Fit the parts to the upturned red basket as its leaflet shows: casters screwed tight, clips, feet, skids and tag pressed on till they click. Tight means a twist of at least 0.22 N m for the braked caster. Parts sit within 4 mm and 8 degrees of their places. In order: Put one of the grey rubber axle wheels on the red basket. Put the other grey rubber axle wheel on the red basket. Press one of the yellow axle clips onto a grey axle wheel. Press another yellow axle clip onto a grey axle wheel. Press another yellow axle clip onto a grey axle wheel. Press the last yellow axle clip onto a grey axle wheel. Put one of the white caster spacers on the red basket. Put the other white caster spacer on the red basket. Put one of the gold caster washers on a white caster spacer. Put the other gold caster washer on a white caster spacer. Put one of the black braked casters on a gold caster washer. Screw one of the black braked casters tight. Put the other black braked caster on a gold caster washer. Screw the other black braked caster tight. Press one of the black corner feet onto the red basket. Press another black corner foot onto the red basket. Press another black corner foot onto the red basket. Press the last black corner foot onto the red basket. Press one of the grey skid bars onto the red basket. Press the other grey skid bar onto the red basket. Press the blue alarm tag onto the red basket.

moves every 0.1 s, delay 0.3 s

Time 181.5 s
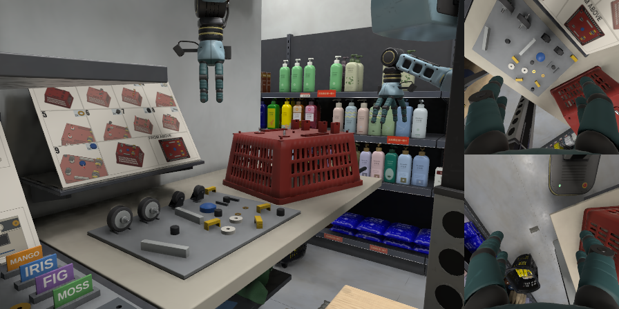C510 R643524567500600500414500448112t519434631i519566631m481566631r481434631e682494506 L484503467500600500496500600112t519566631i519434631m481434631r481566631e507417401

R502530500e501525498 L501529499e499527501
R501525499e501525500 L501525499e500525500
R501524499e500525500 L501523499e500525500
R501524499e500525500 L502524500e500525500
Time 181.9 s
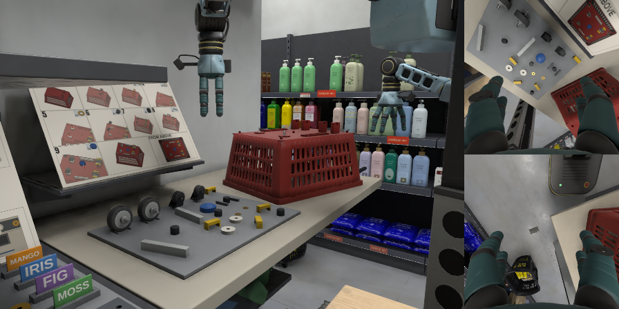C510 R643533567500600500414500448112t519434631i519566631m481566631r481434631e682502506 L484512467500600500496500600112t519566631i519434631m481434631r481566631e507426401

R502526500e500525500 L502525500e500525500
R501524500e500525500 L502524500e500525500
R501524500e500525500 L501524499e500524500
R501524499e500525500 L501523499e500524500
